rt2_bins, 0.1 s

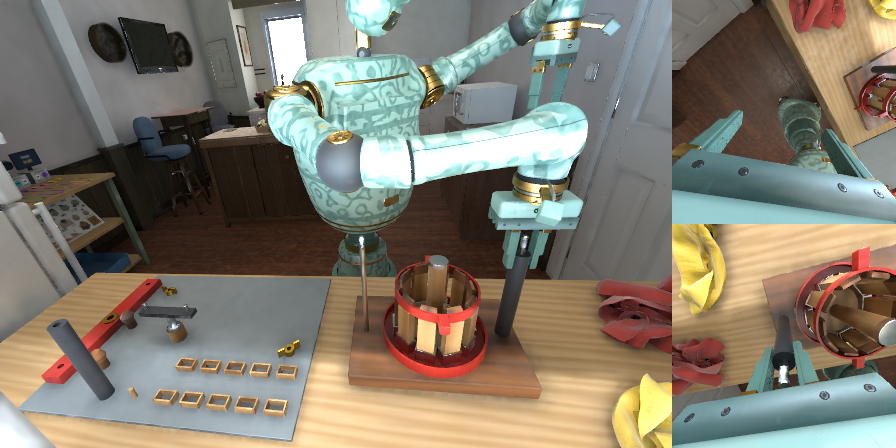R 551 -101 220, -1 1 -100, -70 -72 0, 26. L 399 256 427, 0 0 -100, 0 -100 0, 110. Base. Camera 724 -585 543, -74 49 -47, 59 80 -9

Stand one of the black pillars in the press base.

0 128 128 126 128 128 128 255 128 128 128 128 128 128 0 128 128 128
